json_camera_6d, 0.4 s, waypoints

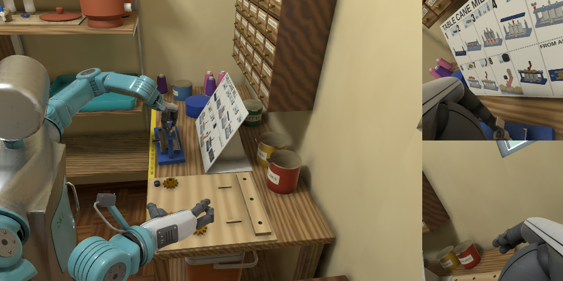R -67 138 655, -4 -15 99, 100 -2 4, 96, tips 15 -12 123, 21 106 124, 4 106 125. L -159 -48 1215, -3 85 53, -54 44 -72, 5, tips 16 -32 124, 16 -60 125, 7 -45 63. Base. Camera 1616, 3 -84 -54
{"right": {"position": [-0.067, 0.138, 0.655], "rotation": [-0.013, -0.988, -0.155, 0.999, -0.019, 0.038], "gripper": 0.096, "thumb": [0.015, -0.012, 0.123], "index": [0.021, 0.106, 0.124], "middle": [0.004, 0.106, 0.125]}, "left": {"position": [-0.159, -0.048, 1.215], "rotation": [0.841, 0.310, -0.443, -0.540, 0.435, -0.720], "gripper": 0.005, "thumb": [0.016, -0.032, 0.124], "index": [0.016, -0.060, 0.125], "middle": [0.007, -0.045, 0.063]}, "base": [0.000, 0.000, 0.000]}

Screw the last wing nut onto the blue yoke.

{"right": {"position": [-0.067, 0.138, 0.655], "rotation": [-0.013, -0.988, -0.155, 0.999, -0.019, 0.038], "gripper": 0.096, "thumb": [0.015, -0.012, 0.123], "index": [0.021, 0.106, 0.124], "middle": [0.004, 0.106, 0.125]}, "left": {"position": [-0.160, -0.038, 1.221], "rotation": [0.834, 0.315, -0.453, -0.551, 0.431, -0.714], "gripper": 0.000, "thumb": [0.016, -0.042, 0.121], "index": [0.018, -0.050, 0.122], "middle": [0.007, -0.045, 0.063]}, "base": [0.000, 0.000, 0.000]}
